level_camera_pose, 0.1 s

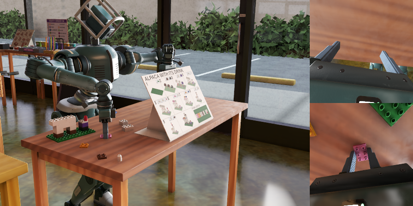R -209 490 1391, 1 100 0, -12 0 99, 31. L 78 386 2041, -1 100 1, -64 0 -77, 110. Base. Camera 503, 0 24 97, 100 -1 0
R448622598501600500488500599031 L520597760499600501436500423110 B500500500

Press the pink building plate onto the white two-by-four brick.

R448623598501600500488500599000
